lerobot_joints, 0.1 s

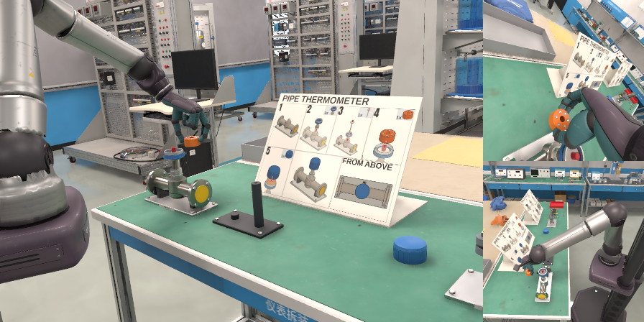R joints -79 32 -37 93 -22 49 83, 455 342 972, 0 0 -100, 93 -36 0, 37, tips 15 20 124, 24 72 125, 6 73 125, -10 42 56, -22 41 51. Torso joints 632. Base. Camera 190 -858 1214, 31 92 -26, 94 -34 -8
{"j1.pos": -79.4, "j2.pos": 32.1, "j3.pos": -36.9, "j4.pos": 93.1, "j5.pos": -21.6, "j6.pos": 48.6, "j7.pos": 83.1, "grip.pos": 39, "thumb_x.pos": 15.0, "thumb_y.pos": 20.4, "thumb_z.pos": 124.0, "index_x.pos": 24.1, "index_y.pos": 72.3, "index_z.pos": 125.2, "middle_x.pos": 6.2, "middle_y.pos": 72.7, "middle_z.pos": 125.3, "ring_x.pos": -10.1, "ring_y.pos": 42.4, "ring_z.pos": 55.8, "little_x.pos": -22.1, "little_y.pos": 41.5, "little_z.pos": 50.8, "t1.pos": 632.2, "forward.pos": 0.0, "left.pos": 0.0, "turn_left.pos": 0.0}

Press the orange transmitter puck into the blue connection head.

{"j1.pos": -86.5, "j2.pos": 21.9, "j3.pos": -39.8, "j4.pos": 99.0, "j5.pos": -26.3, "j6.pos": 54.2, "j7.pos": 85.3, "grip.pos": 23, "thumb_x.pos": 16.1, "thumb_y.pos": 39.8, "thumb_z.pos": 120.2, "index_x.pos": 22.5, "index_y.pos": 61.7, "index_z.pos": 123.1, "middle_x.pos": 6.1, "middle_y.pos": 62.9, "middle_z.pos": 122.7, "ring_x.pos": -10.6, "ring_y.pos": 41.9, "ring_z.pos": 56.4, "little_x.pos": -21.7, "little_y.pos": 41.4, "little_z.pos": 50.7, "t1.pos": 632.1, "forward.pos": -0.1, "left.pos": 0.1, "turn_left.pos": 0.0}
